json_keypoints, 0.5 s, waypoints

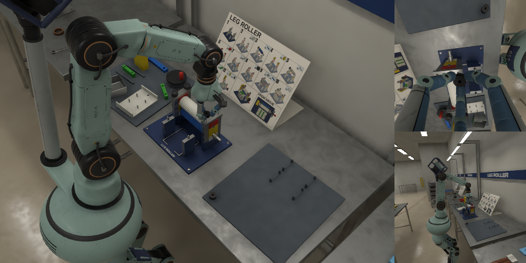R 346 -69 1077, 0 -1 -100, -80 60 -1, 20, tips 0 -18 146, 15 8 146, -16 9 146. Base. Camera -294 -781 2076, 43 50 -75, 76 -65 0
{"arm": {"points": [345.9, -67.7, 1196.8, 362.3, -81.2, 1077.0, 330.5, -57.4, 1076.5], "thumb": [0.0, -18.2, 146.3], "index": [15.3, 8.2, 146.0], "middle": [-15.5, 9.2, 145.9]}, "base": [0.0, 0.0, 0.000]}

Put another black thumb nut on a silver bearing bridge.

{"arm": {"points": [351.3, -57.7, 1190.1, 363.1, -64.0, 1070.2, 341.0, -52.8, 1070.0], "thumb": [0.0, -11.7, 143.3], "index": [9.3, 3.2, 142.9], "middle": [-10.5, 5.2, 142.9]}}
